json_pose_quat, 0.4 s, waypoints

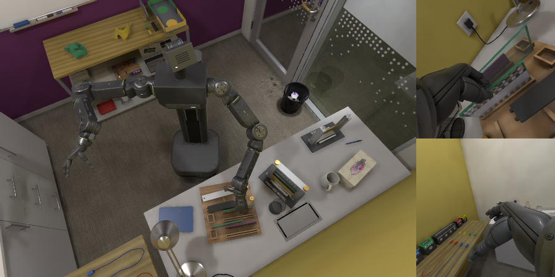R 562 -402 1296, 80 28 -53, 47 -84 26, 81, tips 13 -10 103, 18 89 104, 3 90 105, -11 90 102, -24 88 86. L 623 326 859, 1 1 -100, -98 -18 -1, 1, tips 12 -33 105, 19 -46 105, 4 -46 105, -8 -36 47, -17 -32 45. Base. Camera 867 191 2291, -43 -3 -90, -4 100 -2
{"right": {"position": [0.562, -0.402, 1.296], "rotation": [0.005, -0.828, -0.282, -0.485], "gripper": 0.081, "thumb": [0.013, -0.010, 0.103], "index": [0.018, 0.089, 0.104], "middle": [0.003, 0.090, 0.105], "ring": [-0.011, 0.090, 0.102], "little": [-0.024, 0.088, 0.086]}, "left": {"position": [0.623, 0.326, 0.859], "rotation": [0.006, -0.767, 0.642, -0.002], "gripper": 0.001, "thumb": [0.012, -0.033, 0.105], "index": [0.019, -0.046, 0.105], "middle": [0.004, -0.046, 0.105], "ring": [-0.008, -0.036, 0.047], "little": [-0.017, -0.032, 0.045]}, "base": [0.000, 0.000, 0.000]}

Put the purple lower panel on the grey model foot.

{"left": {"position": [0.622, 0.326, 0.857], "rotation": [0.007, -0.766, 0.643, -0.001], "gripper": 0.002, "thumb": [0.012, -0.031, 0.105], "index": [0.019, -0.047, 0.105], "middle": [0.004, -0.047, 0.105], "little": [-0.017, -0.033, 0.045]}}
